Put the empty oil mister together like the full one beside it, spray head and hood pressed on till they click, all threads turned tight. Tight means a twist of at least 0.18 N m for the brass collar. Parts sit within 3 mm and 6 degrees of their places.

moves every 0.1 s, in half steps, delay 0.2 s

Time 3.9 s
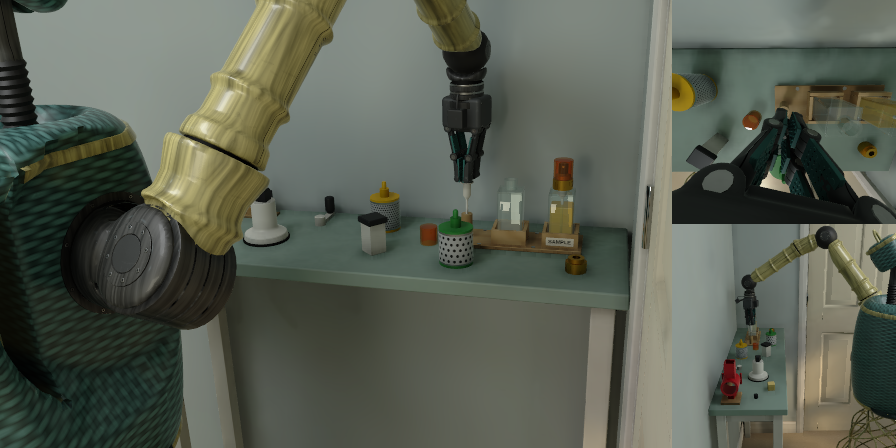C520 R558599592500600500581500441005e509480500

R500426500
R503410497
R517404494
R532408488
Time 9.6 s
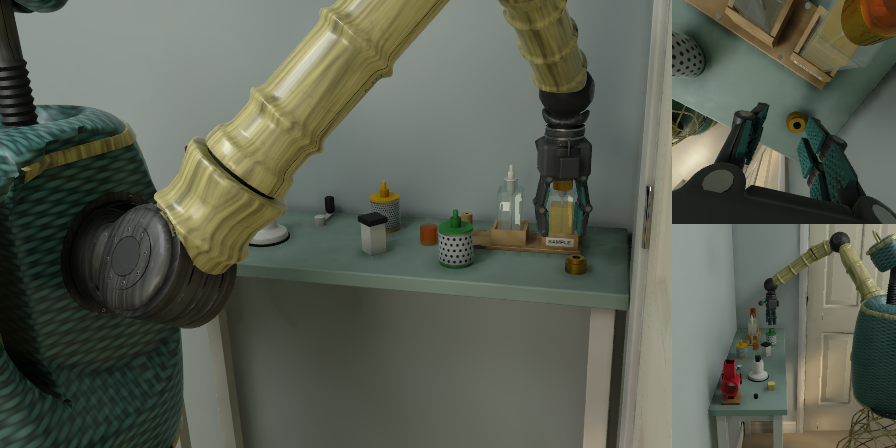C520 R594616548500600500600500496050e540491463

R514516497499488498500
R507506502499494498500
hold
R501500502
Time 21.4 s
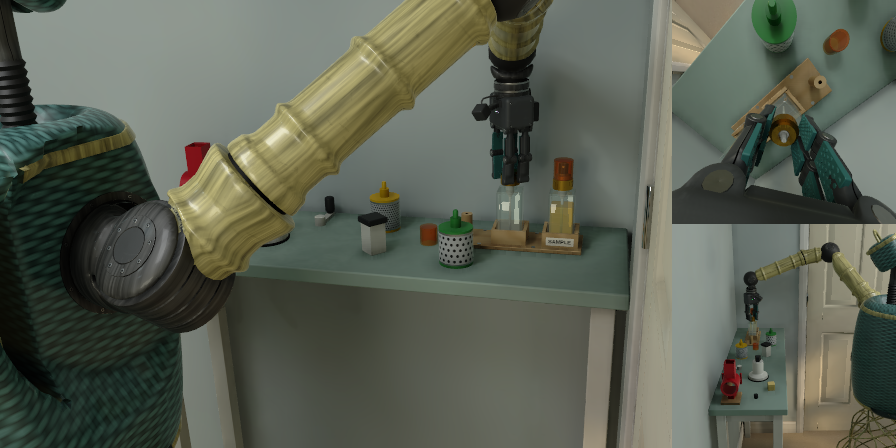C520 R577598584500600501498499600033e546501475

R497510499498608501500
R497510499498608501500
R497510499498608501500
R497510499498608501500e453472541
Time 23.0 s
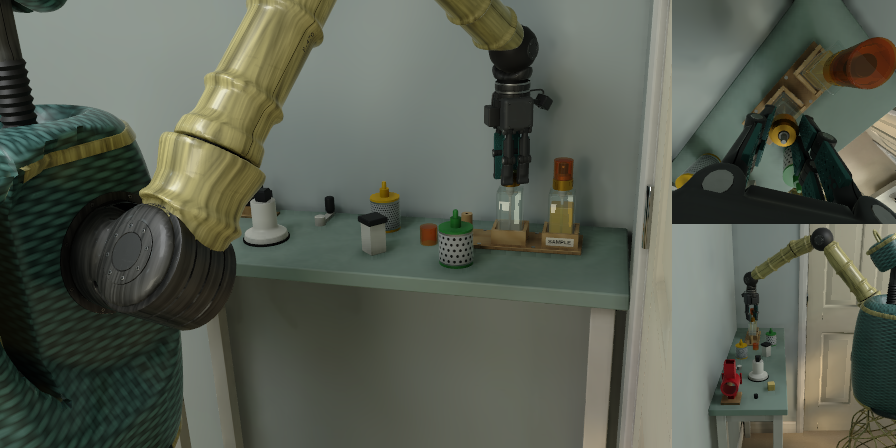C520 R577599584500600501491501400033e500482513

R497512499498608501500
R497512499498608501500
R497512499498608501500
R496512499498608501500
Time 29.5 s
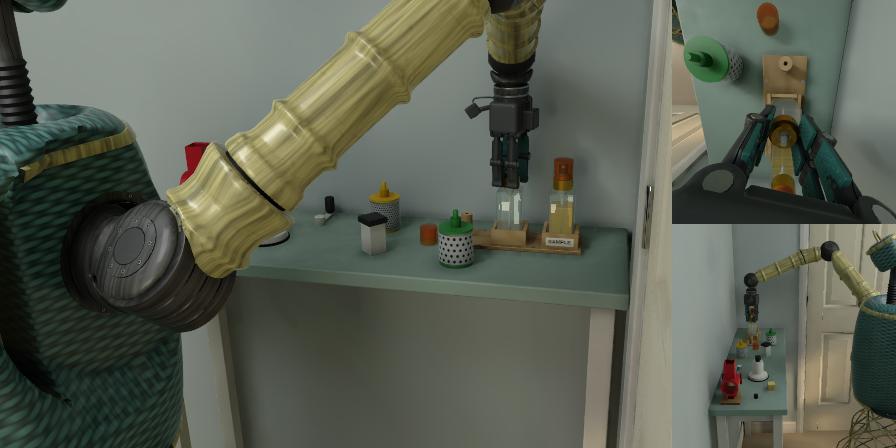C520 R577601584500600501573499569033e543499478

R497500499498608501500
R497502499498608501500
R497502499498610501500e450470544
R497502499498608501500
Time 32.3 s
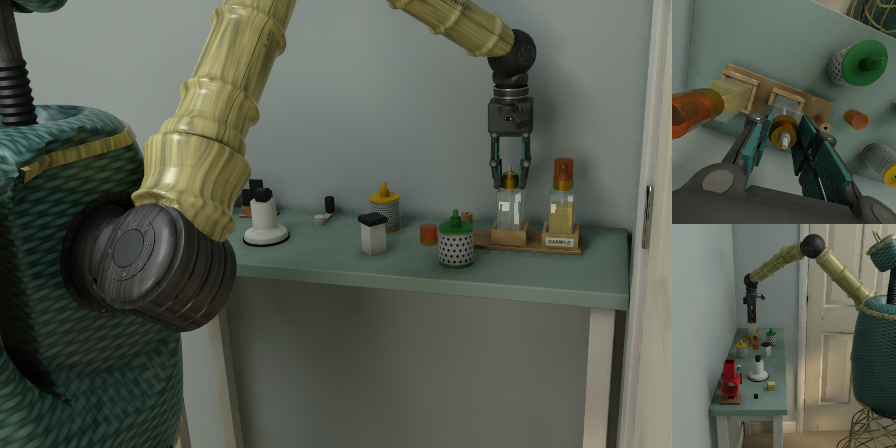C520 R577601584501600501405500531033e483488531

hold
R499500498
hold
R499500498498498501513
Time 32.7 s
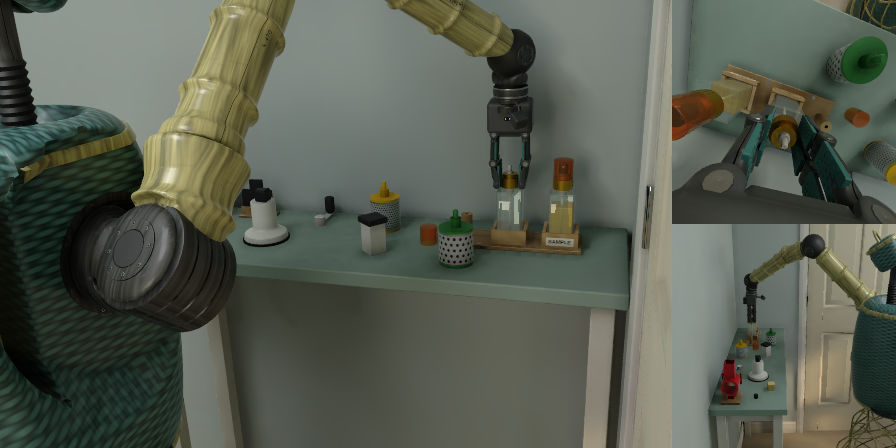C520 R577601584501600501404501529033e483488530

hold
hold
hold
hold
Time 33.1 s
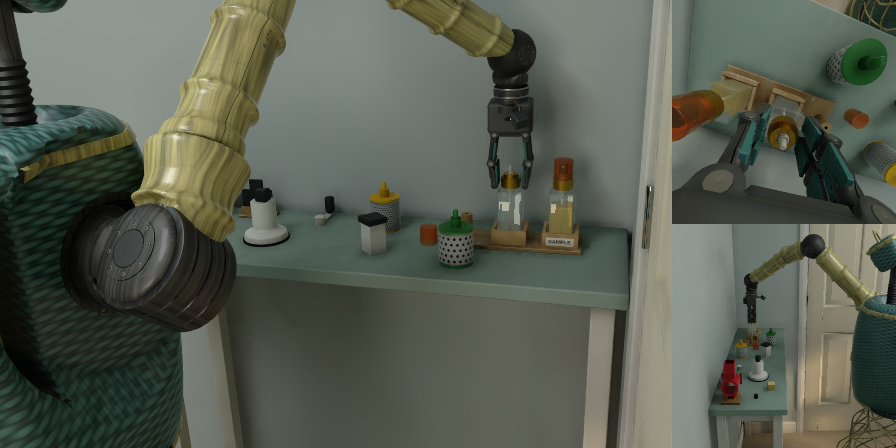C520 R577601584501600501404501529046e484488530

hold
hold
hold
R501500502
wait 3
R497468497500482500490
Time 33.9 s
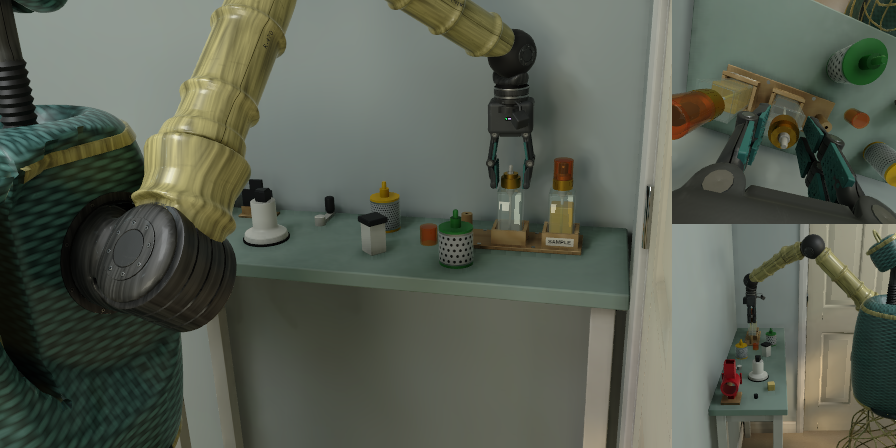C520 R578601585501600500404501528046e484488531

R495432493500460500500
R490398484502436499500
R478384480500420500500
R453390483500414500500
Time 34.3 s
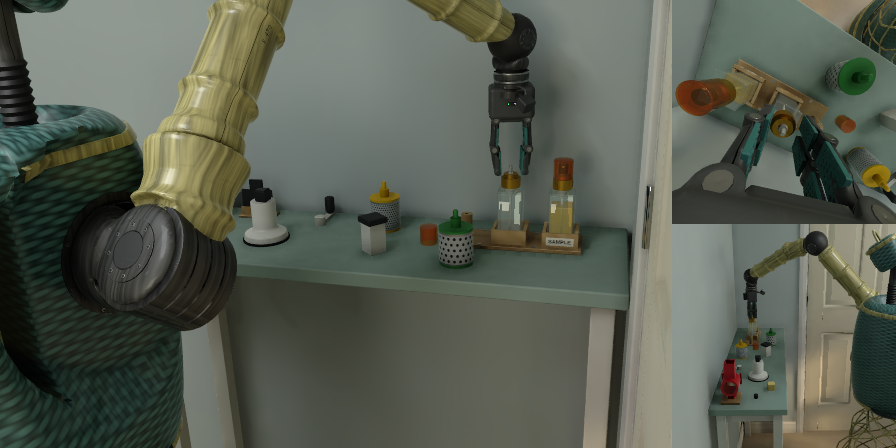C520 R576588583501600501400501500036e483481522

R425406493500412500500
R400436505498410501500
R384466515498410501500e474458435
R377492524499412503500
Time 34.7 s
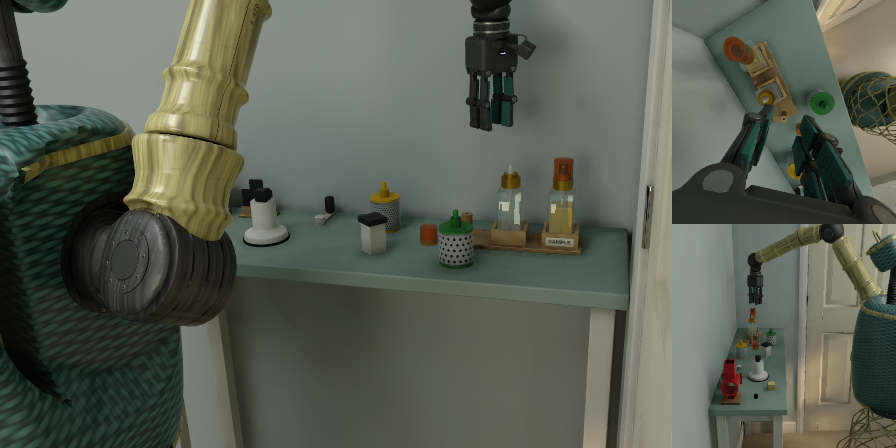C520 R561568581501600501422501438036e477468505

R375506524499412503500
R375518526499412503500
R374522529499412503500
R377526530501412502500e513494476
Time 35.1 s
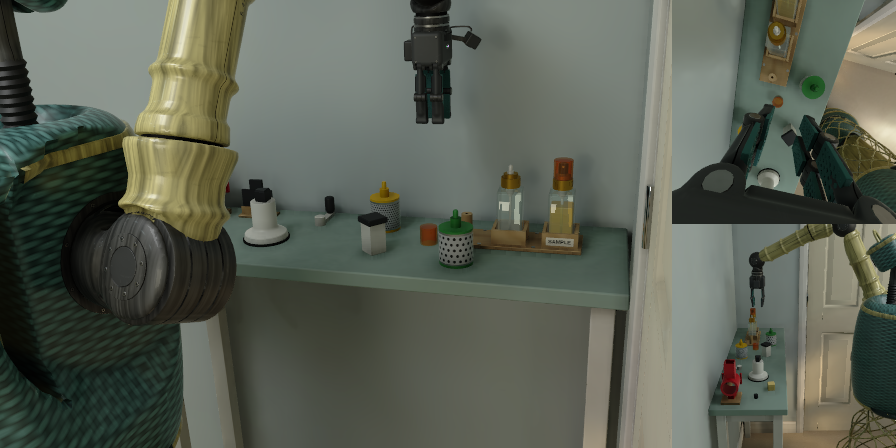C520 R534568586500600501478501402036e473462494

R377530530501410502500e521498482
R378532527499412503500e523504494
R379534529499412503500e525508504
R379536531501412502500e526512512
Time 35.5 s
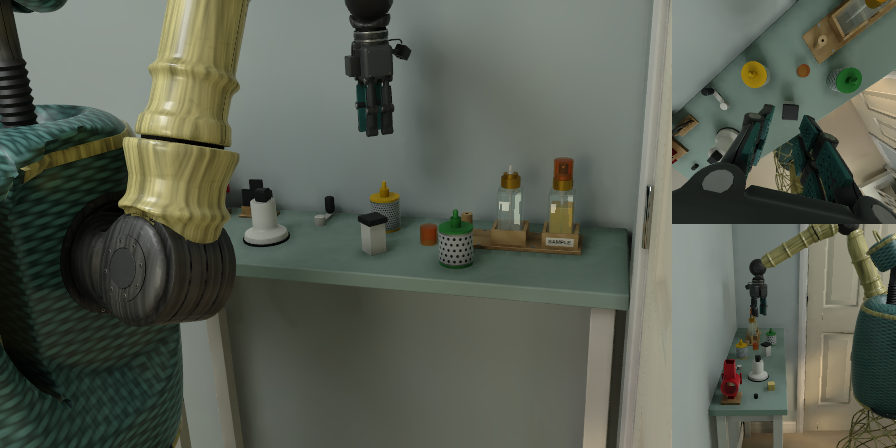C520 R508574593500600500545500410036e475461491

R379536529501412502500
R379538531499412503500
R379540531499412503500
R381542531499412503500
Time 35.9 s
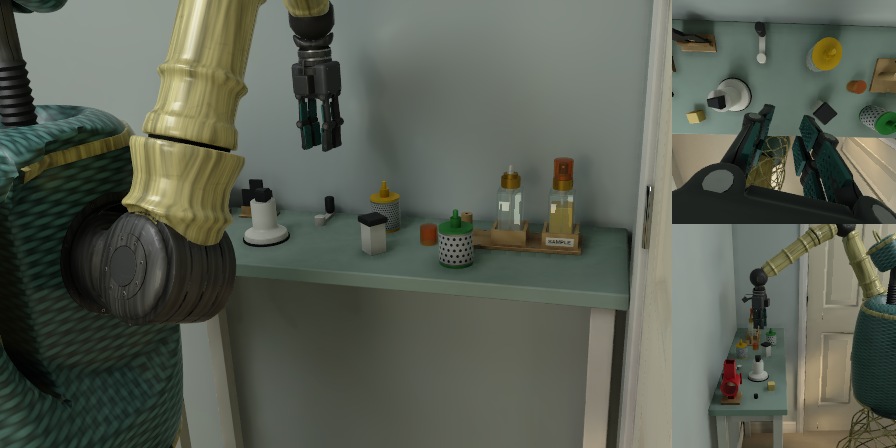C520 R481581599500600499591499458036e479464496

R381542531499412503500
R382542532501412502500e521540563
R382544532501412504500e518546568
R385546534499412504500e508550574
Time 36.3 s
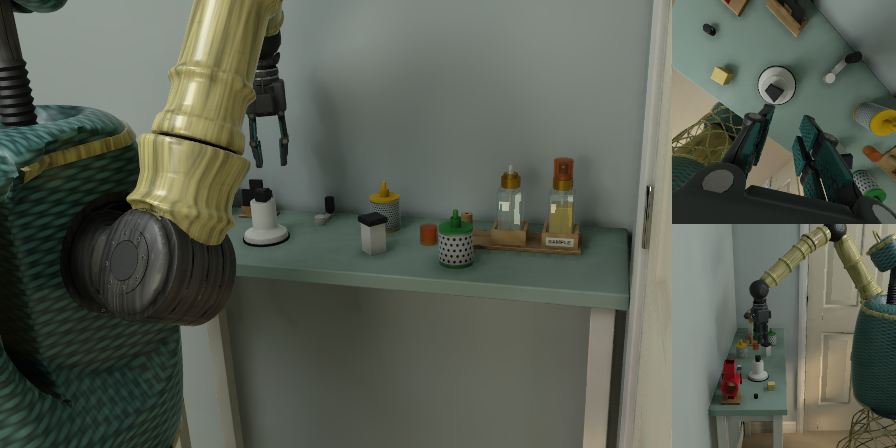C520 R455590606501600499597499525036e482471508

R385548534499412503500e500554581
R385552536501412502500e495560585
R388556539501412502500e489566587
R397564540501412502500e485574588
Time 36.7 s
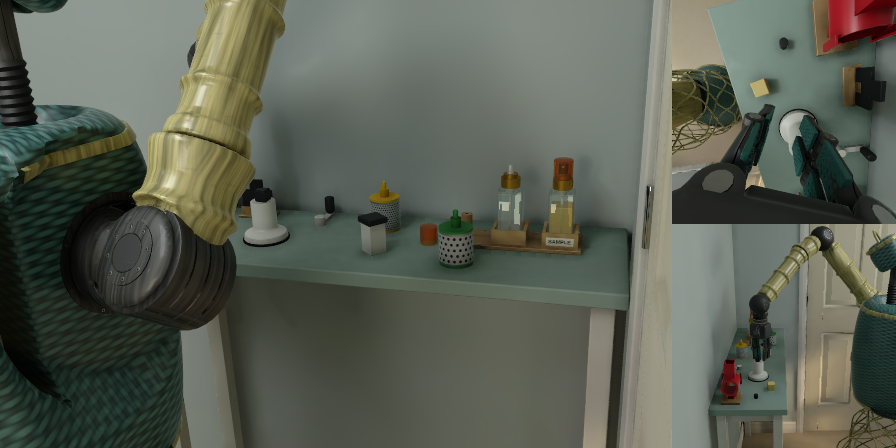C520 R430600614501600499560500580036e482482525

R407570542501414502500e483582587
R438572540501424502500
R471568536501436502500
R493550526501456502500
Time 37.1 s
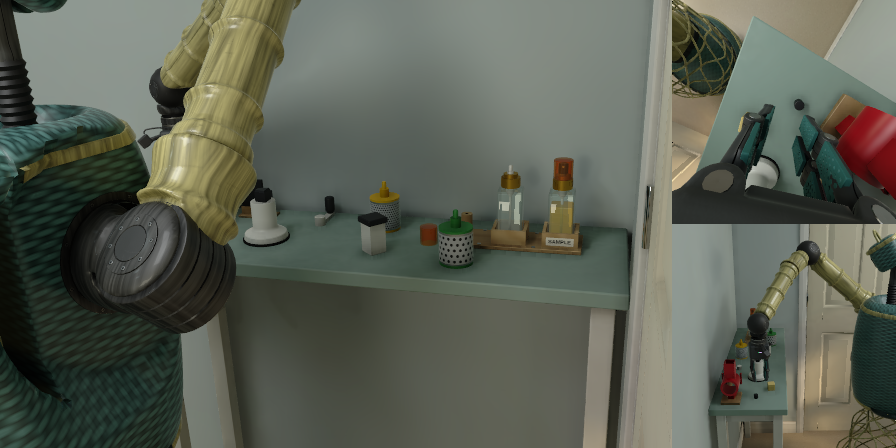C520 R411614623502600499500501600036e478499543

R501532515501476502500
R503516508500490500500
R503508503500496500500
hold
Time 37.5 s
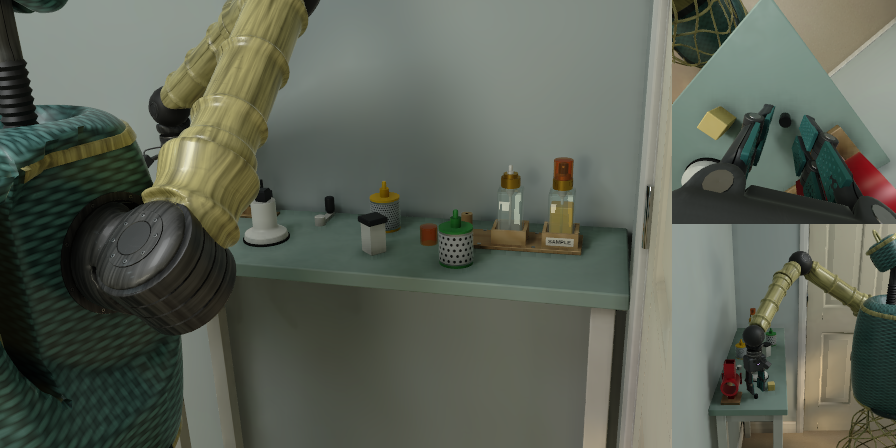C520 R410622627501600499477501597036e480507549

hold
hold
R498512501502504499500
R498524501503508501500
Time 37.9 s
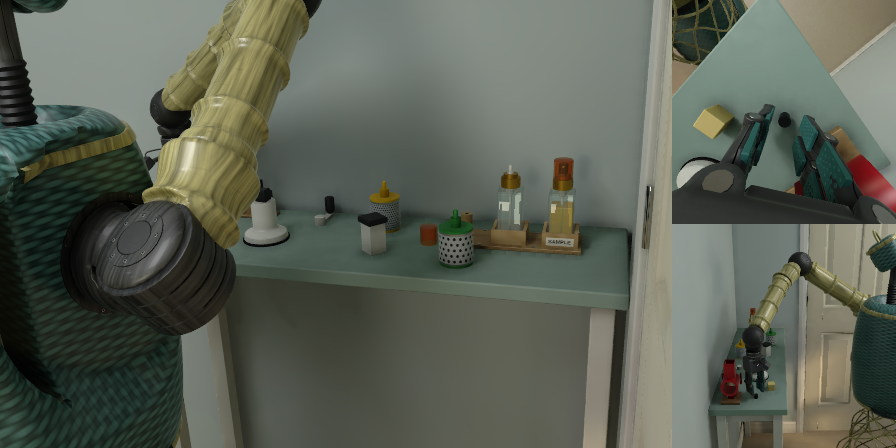C520 R410622627501600499476501597036e480508549

R498528501501508502500
R500524500501510502500
R499518498
R497512499500504500464e501506504
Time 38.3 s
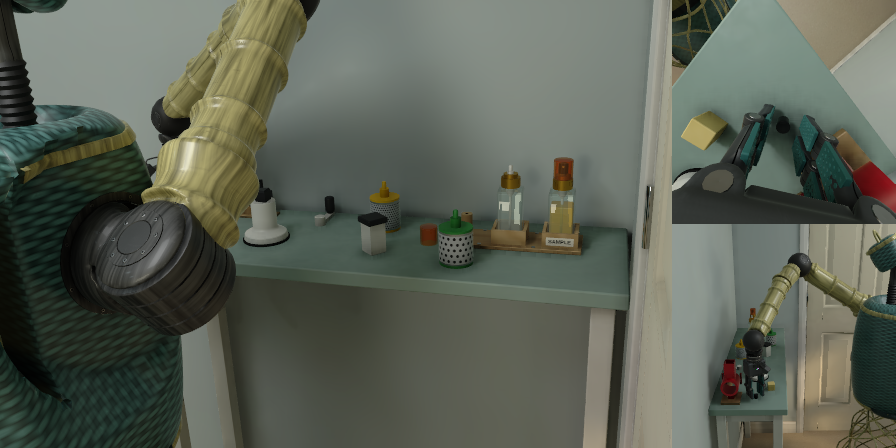C520 R410628627500600500483500599036e478509550

R498506501500504500500e503506503
R500504500
hold
hold
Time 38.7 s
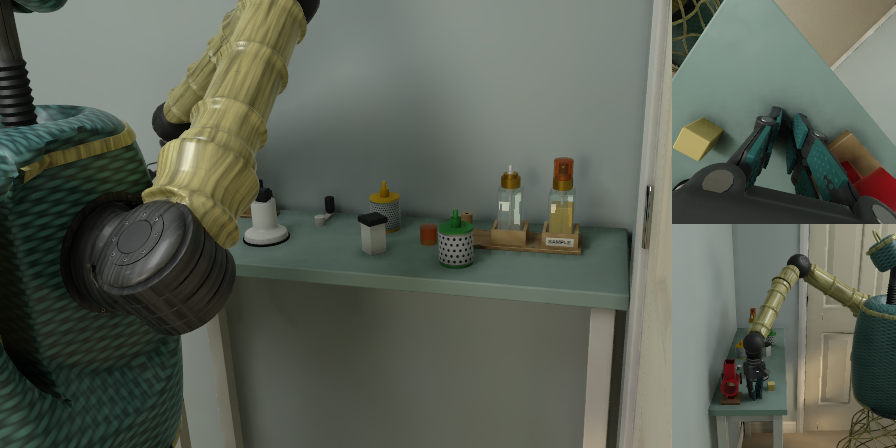C520 R410629627500600500486500599013e479510551

hold
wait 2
R501468497500508500500
R505434492500520500500
R532412482500530500500
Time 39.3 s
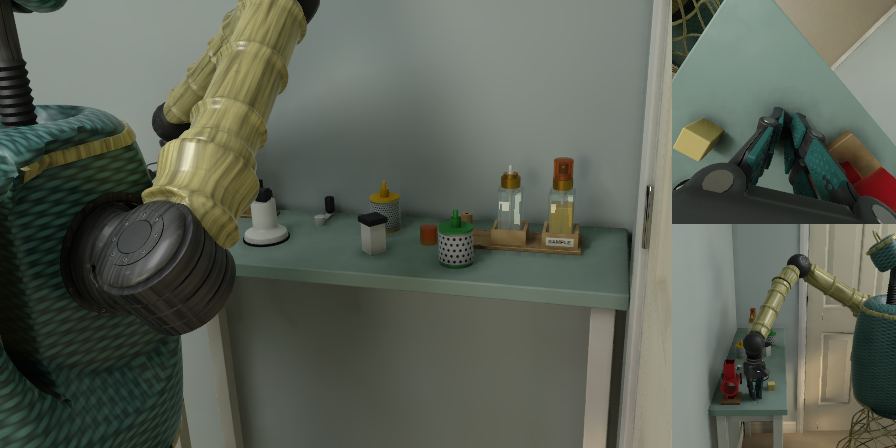C520 R410627627500600500488500599013e478508550

R564410472500538500500
R593418468500542500500e552440426
R607432465498544501500e558450426
R614446467498544501500e556456426
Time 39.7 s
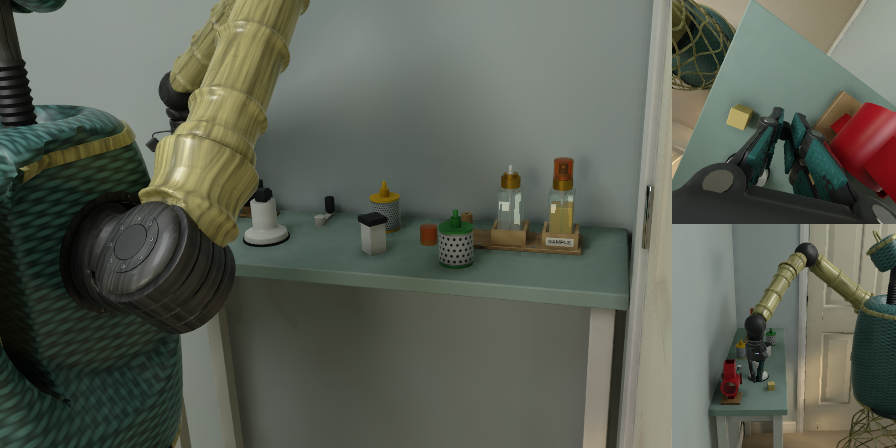C520 R423609622500600501514499599013e485494536

R616454468499542498500e552460428
R618460468499542498500
R622462466497544499500
R624466467497544499500
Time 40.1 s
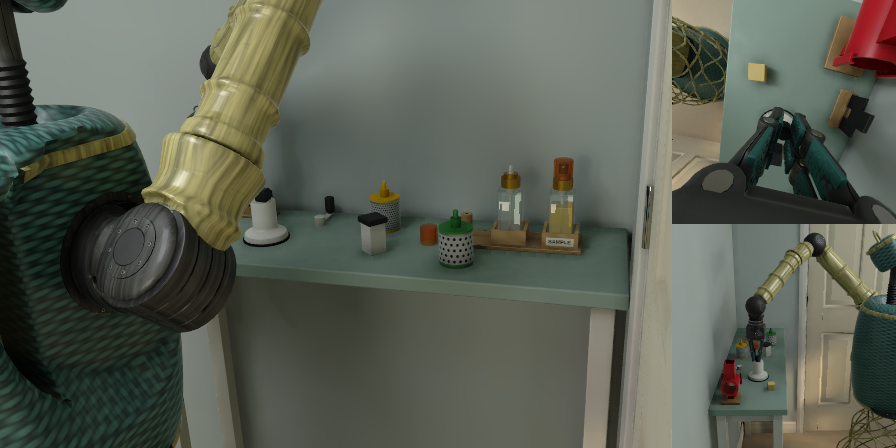C520 R447598614500600501546499589013e497485520

R623470470499542498500e541480432
R622474468499542498500e540484434
R624476467499544498500e535486438
R625478469499544498500
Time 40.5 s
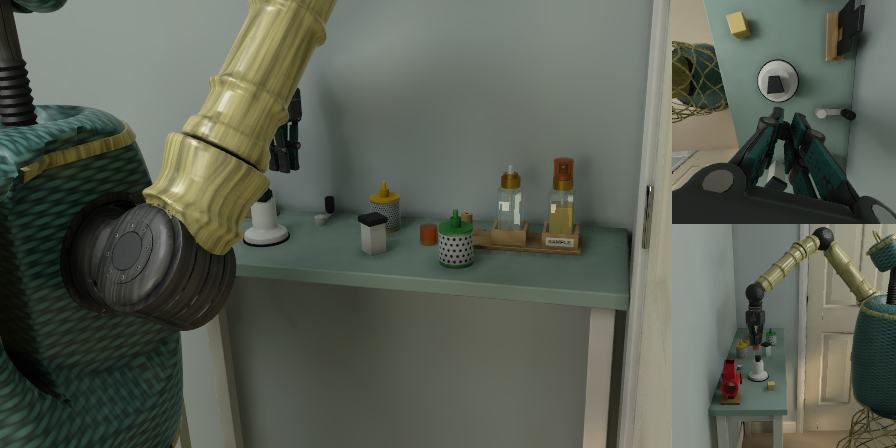C520 R474591607500600501572500570013e507481504

R626480471499542498500
R626482471499542498500
R625482469499542498500e528498454
R626484471499544498500e528502460
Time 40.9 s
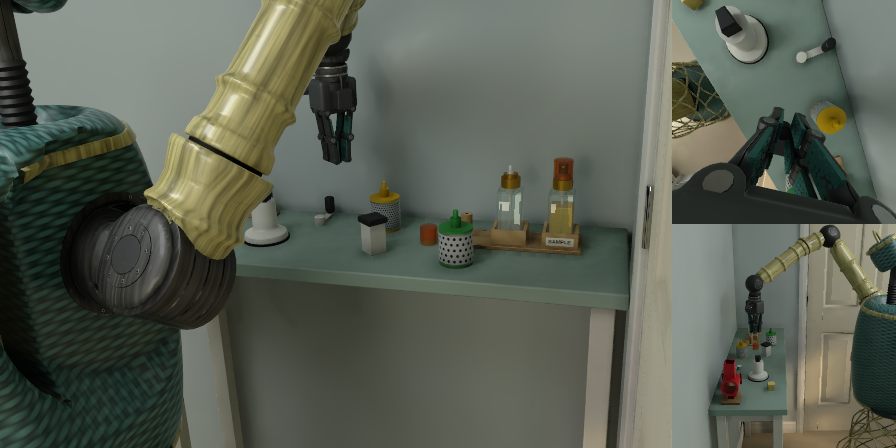C520 R502587600500600501590500543013e513478492

R628486472499544498500e526502465
R626488471499542498500
R624490472499542498500
R626494473499544498500
